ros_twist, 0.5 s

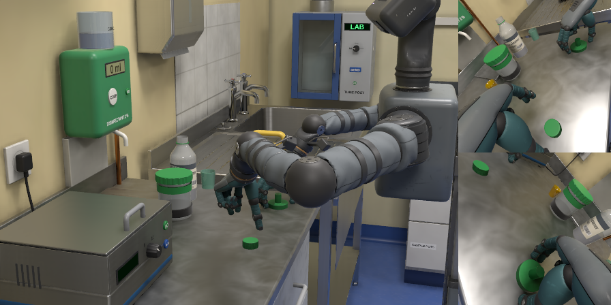R 379 -180 15, 0 0 -100, 82 57 0, 64, tips 15 7 124, 24 86 125, 6 86 125, -10 40 66, -21 39 60. L 388 109 75, -12 -13 -98, -71 71 0, 96, tips 15 10 124, 24 -104 125, 6 -104 125, -10 -41 66, -21 -39 60. Camera 36 1366 568, 29 -92 -26, -96 -29 -1

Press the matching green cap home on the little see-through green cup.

right_twist: {linear: {x: 0.000, y: -0.001, z: 0.000}, angular: {x: 0.00, y: 0.00, z: 0.00}}
right_gripper: {position: 0.040}
right_thumb: {thumb_x: -0.001, thumb_y: 0.023, thumb_z: 0.000}
right_index: {index_x: 0.000, index_y: -0.020, index_z: 0.000}
right_middle: {middle_x: 0.001, middle_y: -0.018, middle_z: 0.000}
right_ring: {ring_x: 0.000, ring_y: 0.000, ring_z: 0.000}
right_little: {little_x: 0.000, little_y: 0.000, little_z: 0.000}
left_twist: {linear: {x: 0.000, y: 0.000, z: 0.000}, angular: {x: 0.00, y: 0.00, z: 0.00}}
left_gripper: {position: 0.096}
left_thumb: {thumb_x: 0.000, thumb_y: 0.000, thumb_z: 0.000}
left_index: {index_x: 0.000, index_y: 0.000, index_z: 0.000}
left_middle: {middle_x: 0.000, middle_y: 0.000, middle_z: 0.000}
left_ring: {ring_x: 0.000, ring_y: 0.000, ring_z: 0.000}
left_little: {little_x: 0.000, little_y: 0.000, little_z: 0.000}
